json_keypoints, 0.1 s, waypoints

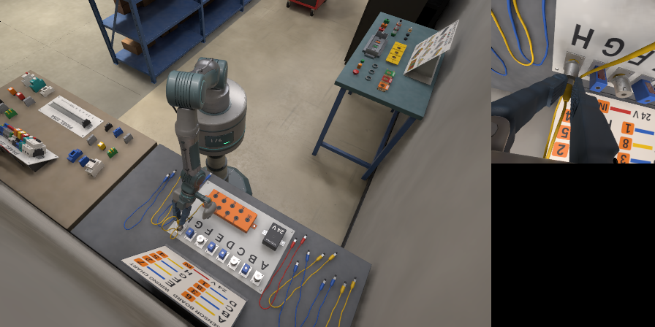R 520 -246 78, 36 -35 -86, 72 70 1, 12. Base. Camera 1019 -147 1254, -52 18 -84, 25 97 5
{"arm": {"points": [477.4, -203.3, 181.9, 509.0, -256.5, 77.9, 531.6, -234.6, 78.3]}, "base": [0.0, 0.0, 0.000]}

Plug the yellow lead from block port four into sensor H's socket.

{"arm": {"points": [479.3, -205.0, 179.9, 514.2, -253.0, 75.1, 528.6, -239.0, 75.4]}, "base": [0.4, -0.6, 0.000]}
